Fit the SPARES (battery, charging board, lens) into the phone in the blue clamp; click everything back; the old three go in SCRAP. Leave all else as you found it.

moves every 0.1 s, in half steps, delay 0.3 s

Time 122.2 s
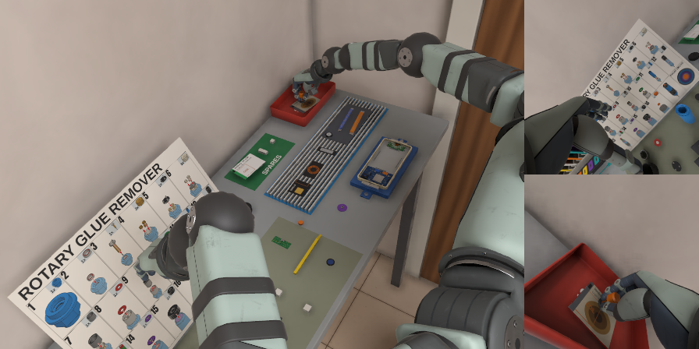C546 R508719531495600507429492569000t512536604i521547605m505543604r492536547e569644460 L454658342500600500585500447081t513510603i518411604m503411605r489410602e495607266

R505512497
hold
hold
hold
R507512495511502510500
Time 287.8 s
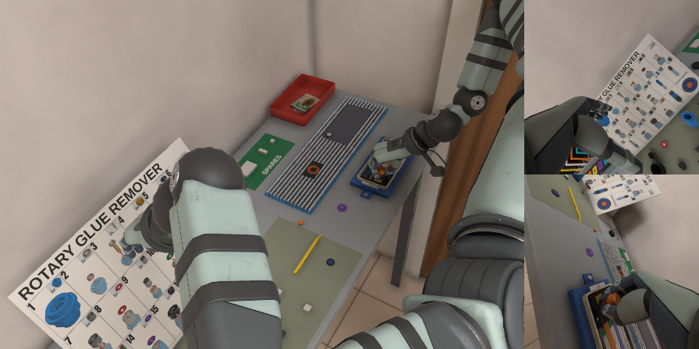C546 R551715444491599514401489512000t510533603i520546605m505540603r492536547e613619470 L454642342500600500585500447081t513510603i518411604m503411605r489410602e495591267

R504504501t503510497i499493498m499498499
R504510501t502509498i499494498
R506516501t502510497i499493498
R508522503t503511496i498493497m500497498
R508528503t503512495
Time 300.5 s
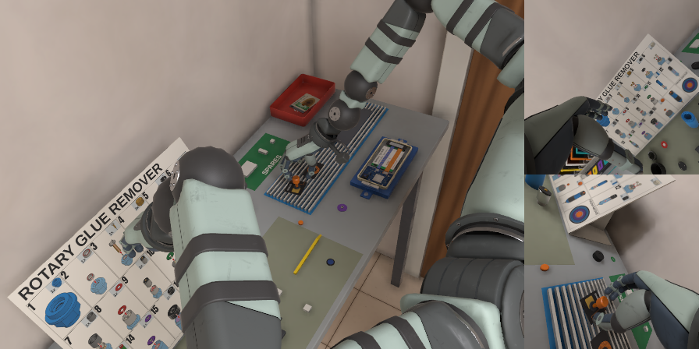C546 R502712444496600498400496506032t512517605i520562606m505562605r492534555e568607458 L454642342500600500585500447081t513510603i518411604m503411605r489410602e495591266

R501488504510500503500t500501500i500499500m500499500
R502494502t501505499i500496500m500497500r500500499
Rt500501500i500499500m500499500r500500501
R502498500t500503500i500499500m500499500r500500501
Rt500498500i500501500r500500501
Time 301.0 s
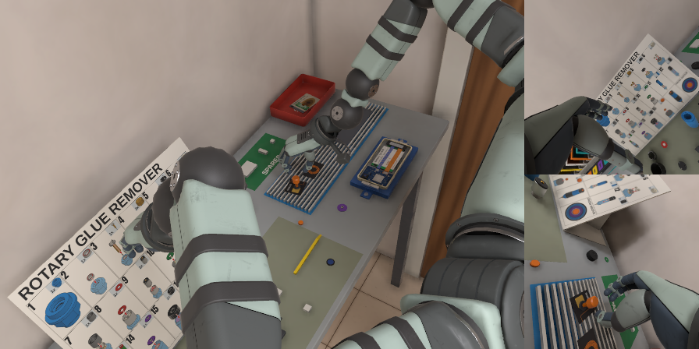C546 R502708447492599509400491505025t512521604i520559605m505559605r492534555e568604457 L454642342500600500585500447081t513510603i518411604m503411605r489410602e495591266

hold
Rt500498500
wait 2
R501506496
R499514492
R497516490
R497516492500502502500
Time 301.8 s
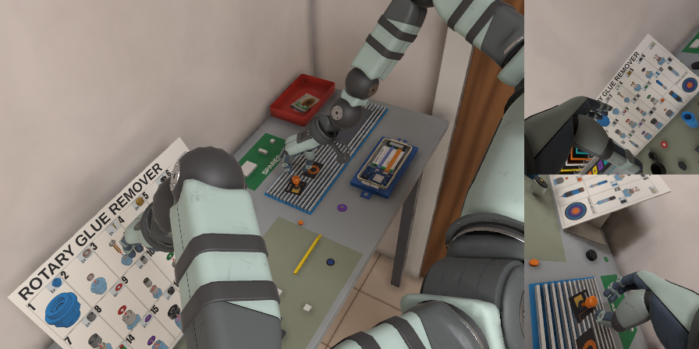C546 R502708447492599510400492505023t513522604i520557605m505557605r492534556e568604457 L454642342500600500585500447081t513510603i518411604m503411605r489410602e495591266

R501522496
R502526498500500500500
R502528500
R502524500
R504518499
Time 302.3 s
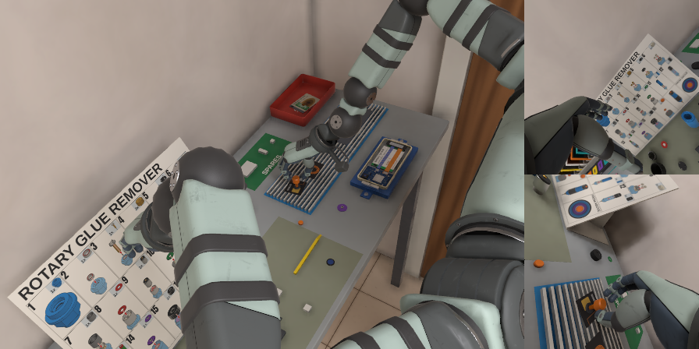C546 R501713445492599509401491506023t513521604i520557605m505557605r492534556e565608457 L454642342500600500585500447081t513510603i518411604m503411605r489410602e495591266

R502512500
hold
hold
hold
Rt500503500i500497500m500497500
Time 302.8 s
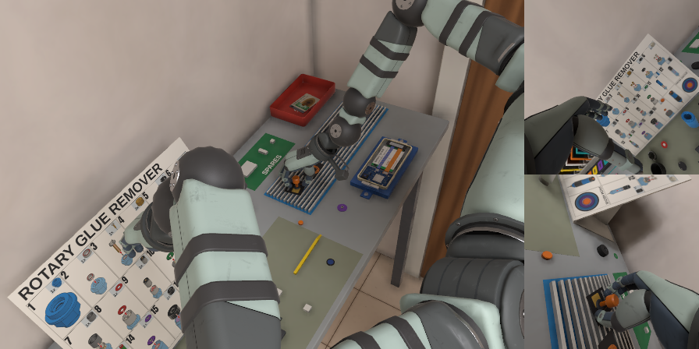C546 R501719445492599509401491506023t513521604i520557605m505557605r492534556e563613456 L454642342500600500585500447081t513510603i518411604m503411605r489410602e495591266

Rt500504500i500496500m500496500
Rt500504500i500495500m500496500
Rt500504500i500495500m500496500
Rt500503500i500495500m500496500
Rt500503500i500495500m500496500
Rt500503500i500495500m500495500
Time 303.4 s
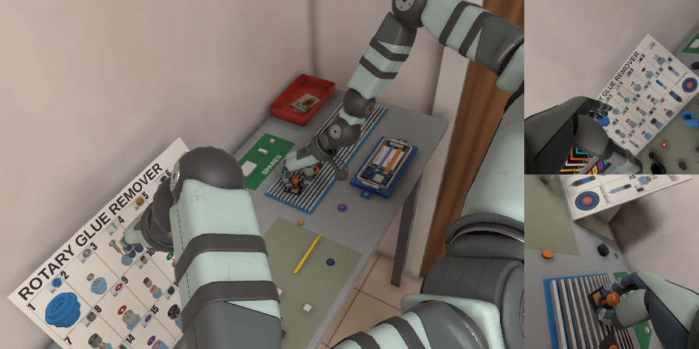C546 R501719445492599509401491506015t513525604i520553605m505553605r492534556e563613456 L454642342500600500585500447081t513510603i518411604m503411605r489410602e495591266

Rt500504500i500495500m500495500
Rt500504500i500495500m500495500
Rt500504500i500495500m500495500
Ri500499499
Rt500505498i499496498m500499499r500500499
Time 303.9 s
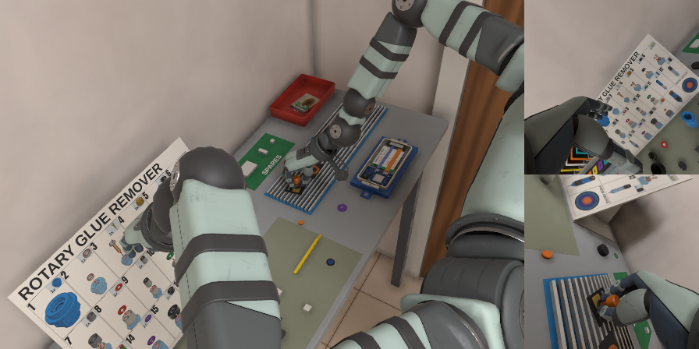C546 R501719445492599509401491506004t513529604i520546606m505546605r492534556e563613456 L454642342500600500585500447081t513510603i518411604m503411605r489410602e495591266

Rt501511496i497492496m500498498r500500497
Rt503516494i497491496m499497497
Ri498493497
Ri499494497r500500498
Ri499494497r500500498
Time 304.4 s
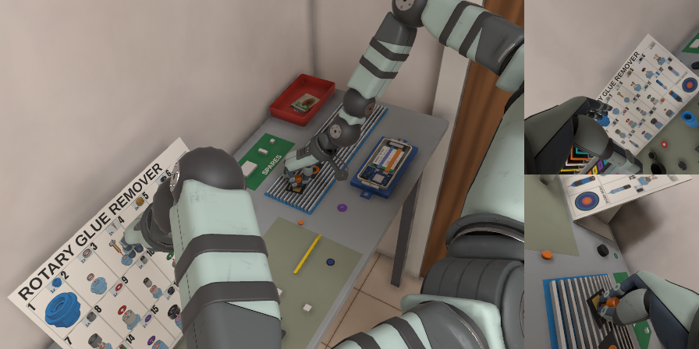C546 R501719445492599509401491506002t511529605i520544606m505542604r492534554e563613456 L454642342500600500585500447081t513510603i518411604m503411605r489410602e495591266

Ri498494497m500499500r500500498
hold
R502504500t504515495i498494497r500500498
R502508500
R504510501
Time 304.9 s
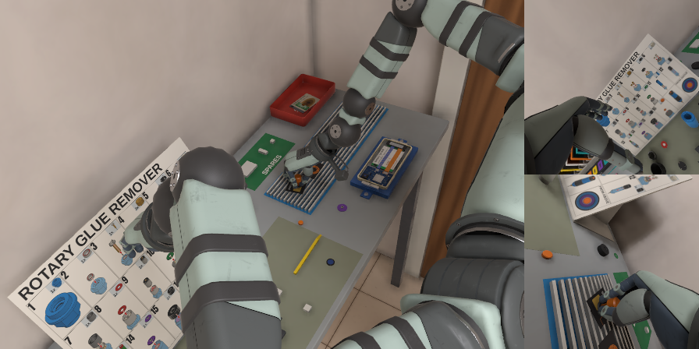C546 R501719445492599509401492506000t511529604i521543606m504542603r492534551e563613456 L454642342500600500585500447081t513510603i518411604m503411605r489410602e495591266

Rt505515495i498494497r500501498
hold
hold
R502502500e505506505
R502494500t506515495i498494497r500501499
